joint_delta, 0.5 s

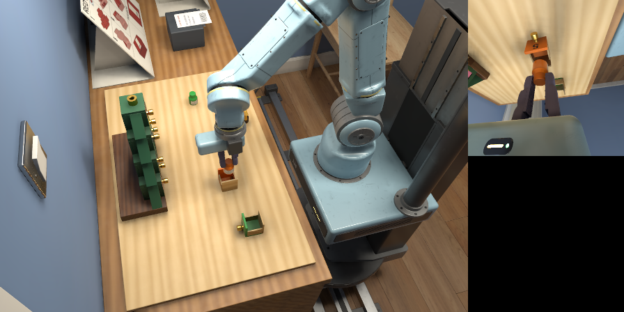R joints 13 7 19 126 -7 55 -103, 408 58 909, -1 14 -99, -100 0 1, 18. Torso joints 381. Camera 552 618 1678, -16 -59 -79, -97 25 0

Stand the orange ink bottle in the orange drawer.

R495527499518509446516497
